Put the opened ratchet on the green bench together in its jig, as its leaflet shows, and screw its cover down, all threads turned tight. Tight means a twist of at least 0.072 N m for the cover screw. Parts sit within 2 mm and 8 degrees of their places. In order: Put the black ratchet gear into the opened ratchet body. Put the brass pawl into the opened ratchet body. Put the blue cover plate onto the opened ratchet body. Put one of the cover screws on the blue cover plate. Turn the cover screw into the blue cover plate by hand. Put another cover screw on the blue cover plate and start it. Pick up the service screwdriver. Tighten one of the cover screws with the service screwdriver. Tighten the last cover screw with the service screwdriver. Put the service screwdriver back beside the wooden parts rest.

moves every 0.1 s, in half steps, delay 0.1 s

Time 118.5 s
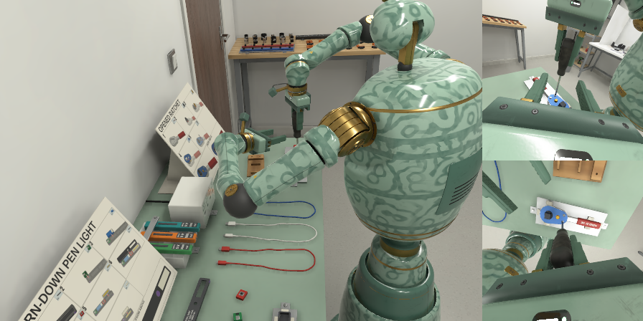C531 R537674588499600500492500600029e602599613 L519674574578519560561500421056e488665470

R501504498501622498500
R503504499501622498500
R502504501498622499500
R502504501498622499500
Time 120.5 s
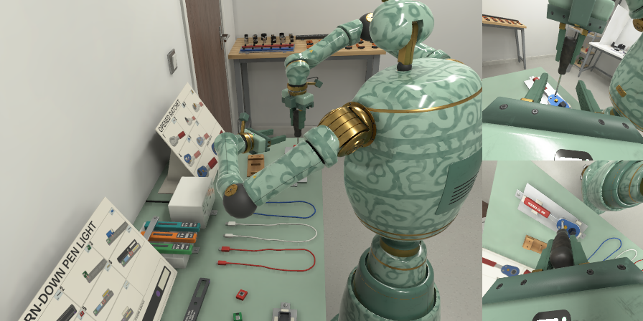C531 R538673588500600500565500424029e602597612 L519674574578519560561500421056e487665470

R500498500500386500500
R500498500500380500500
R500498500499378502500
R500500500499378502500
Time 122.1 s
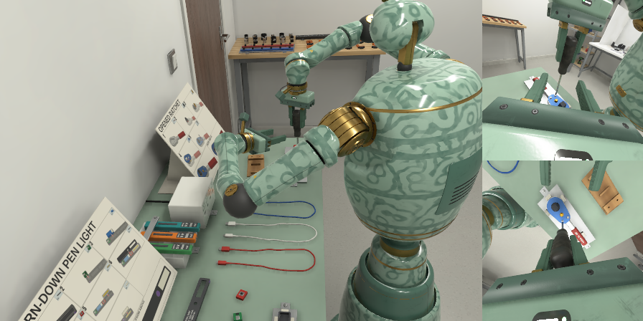C531 R537673588500600500407500537029e602599613 L519674574578519560561500421056e487665470

R500500500500378500500
R503500499500380500500
R503498499500380500500
R503500499499388502500
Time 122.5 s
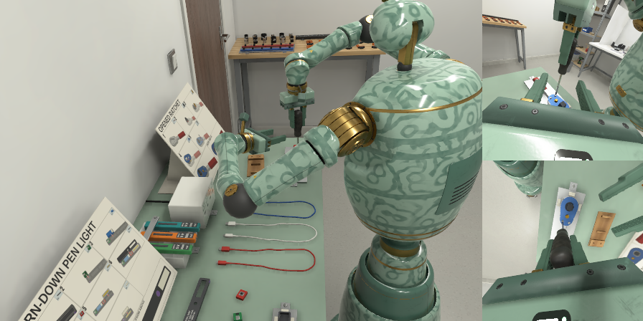C531 R537673588500600500413500450029e602599613 L519674574578519560561500421056e487665470

R501506498500428500500
R501512498500480500500
R500510500500544500500
R502506501500594500500
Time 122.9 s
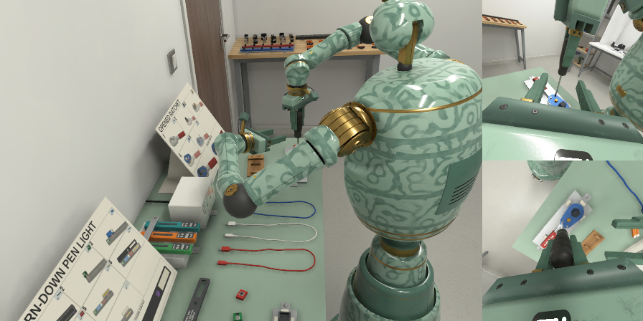C531 R537674587500600500424500435029e602600614 L519674574578519560561500421056e487665470

R500504500500618500500
R500504500501622498500
R500504500501620498500
R502504501500622500500
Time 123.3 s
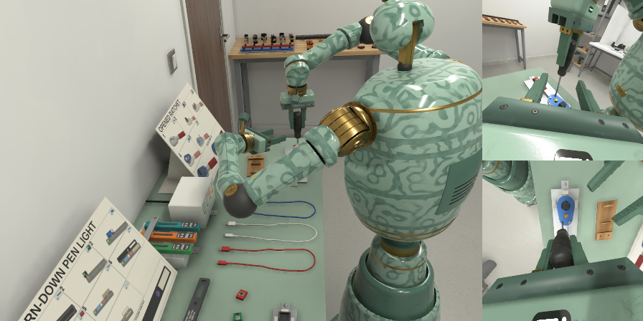C531 R537674587500600500400500505029e602600613 L519674574578519560561500421056e487665470

R502504501500622500500e499496497
R502504501500620500500
R500504500501622498500
R500504500501622498500
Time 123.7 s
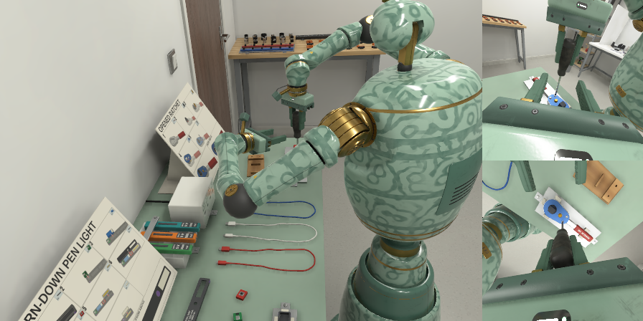C531 R537674588500600500450500587029e602600613 L519674574578519560561500421056e487665470

R502504501500622500500
R503504499500622500500
R503504499500622500500
R502504501499622497500
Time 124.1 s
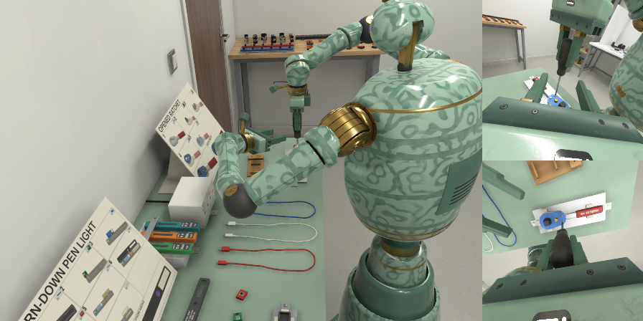C531 R537674588499600500525500597029e602600613 L519674574578519560561500421056e487665470

R502504501499622497500
R503504499501622498500
R504504497501622498500
R503504499500622500500
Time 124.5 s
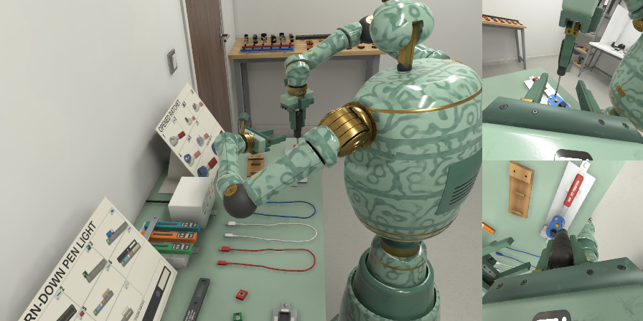C531 R537674588500600500591500542029e602600613 L519674574578519560561500421056e487665470

R501504498498622499500
R501504498499622497500
R501504498501622498500
R501504498500616500500
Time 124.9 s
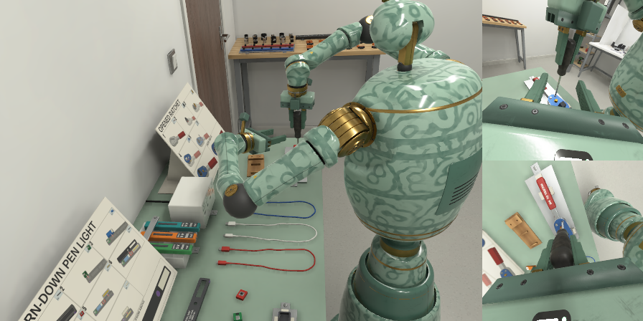C531 R537674588500600500590500457029e602600613 L519674574578519560561500421056e487665470

R503504499500574500500
hold
R500504500498506499500
hold
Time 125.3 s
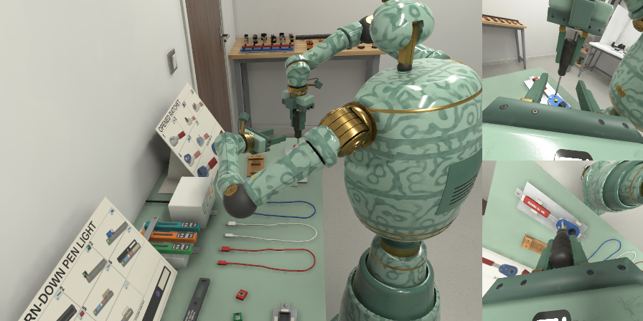C531 R538674588500600500563500423029e602600613 L519674574578519560561500421056e487665470

hold
R503496499500506500500
R503488499500502500500
R500488500500460500500
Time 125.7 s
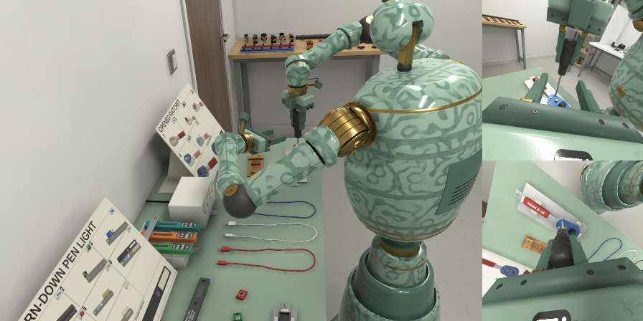C531 R538674588500600500562500422029e603599613 L519674574578519560561500421056e487665470

R500494500500410500500
R500498500500384500500
R500498500499378502500
R500498500499380502500
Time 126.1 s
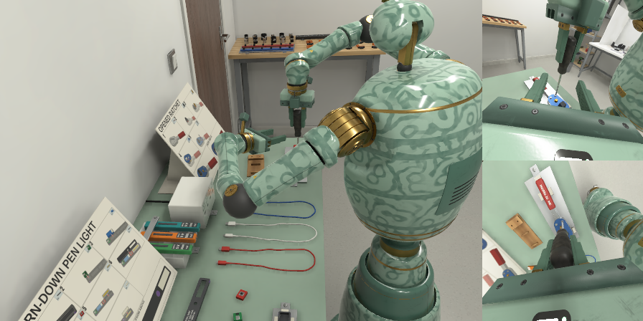C531 R537673588500600500597500475029e602599613 L519674574578519560561500421056e487665470

R500498500502378501500
R500500500502380501500
R501500498500380500500
R503498499499380502500
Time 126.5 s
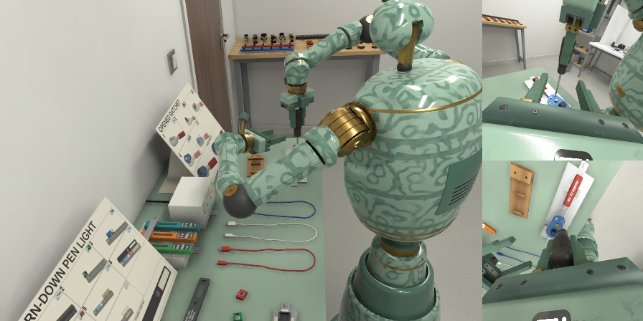C531 R537673588500600500580500560029e602599613 L519674574578519560561500421056e487665470

R500498500499378502500
R500498500500380500500
R501500498500380500500
R501500498500380500500
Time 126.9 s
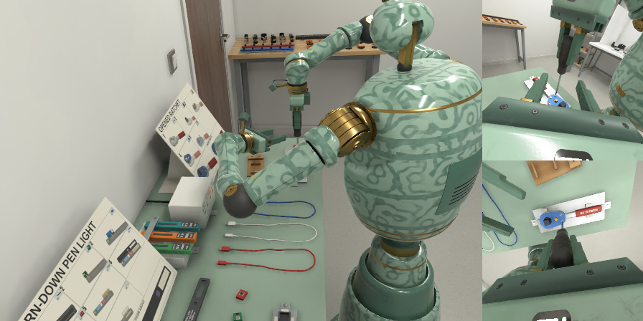C531 R537673588500600500493500600029e602599613 L519674574578519560561500421056e487665470

R500498500499378502500
R500498500499378502500
R501498498500378500500
R501500498500378500500
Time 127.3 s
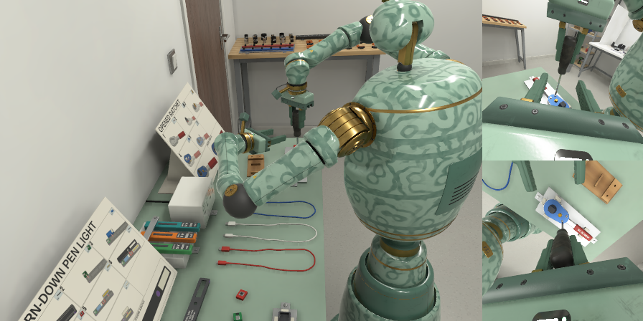C531 R537673588500600500424500565029e602600614 L519674574578519560561500421056e487665470

R501498498500378500500
R503498499500378500500
R503498499500378500500
R500500500499378502500
